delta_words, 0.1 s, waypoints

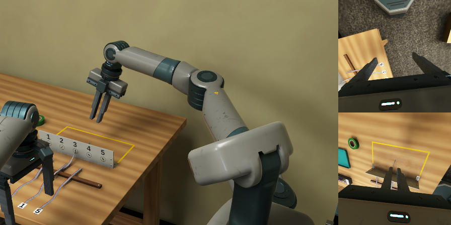R -217 753 1339, -29 96 0, 89 27 -37, 16. L -316 757 867, 0 100 0, -46 0 -89, 128. Camera 879, 3 47 88, 100 -5 0

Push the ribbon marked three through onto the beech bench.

R up 2 near 1 tipaway 0 L right 0 tipaway 0
